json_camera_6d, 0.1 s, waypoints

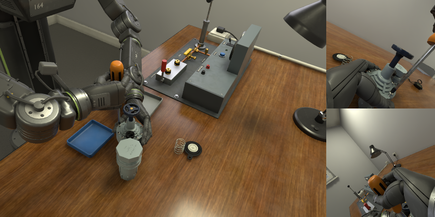R -102 -79 546, 10 -56 82, 99 13 -3, 9, tips 13 27 104, 19 49 105, 4 48 105, -8 34 51, -17 33 47. L -94 73 646, -43 77 -47, -90 -36 24, 71, tips 11 1 104, 18 -87 105, 3 -79 106, -11 -77 103, -23 -77 90. Camera 566, 12 -73 -67
{"right": {"position": [-0.102, -0.079, 0.546], "rotation": [0.086, -0.818, -0.569, 0.992, 0.126, -0.031], "gripper": 0.009, "thumb": [0.013, 0.027, 0.104], "index": [0.019, 0.049, 0.105], "middle": [0.004, 0.048, 0.105], "ring": [-0.008, 0.034, 0.051], "little": [-0.017, 0.033, 0.047]}, "left": {"position": [-0.094, 0.073, 0.646], "rotation": [-0.015, -0.523, -0.852, -0.903, -0.359, 0.237], "gripper": 0.071, "thumb": [0.011, 0.001, 0.104], "index": [0.018, -0.087, 0.105], "middle": [0.003, -0.079, 0.106], "ring": [-0.011, -0.077, 0.103], "little": [-0.023, -0.077, 0.090]}}

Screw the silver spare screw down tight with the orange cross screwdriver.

{"right": {"position": [-0.097, -0.076, 0.547], "rotation": [0.127, -0.808, -0.576, 0.880, 0.359, -0.310], "gripper": 0.000, "thumb": [0.015, 0.050, 0.095], "index": [0.017, 0.037, 0.101], "middle": [0.004, 0.039, 0.100], "ring": [-0.008, 0.034, 0.050], "little": [-0.017, 0.033, 0.044]}, "left": {"position": [-0.094, 0.073, 0.647], "rotation": [-0.009, -0.515, -0.857, -0.904, -0.362, 0.228], "gripper": 0.056, "thumb": [0.012, -0.019, 0.105], "index": [0.017, -0.078, 0.107], "middle": [0.004, -0.065, 0.104], "ring": [-0.010, -0.076, 0.103], "little": [-0.023, -0.077, 0.090]}}
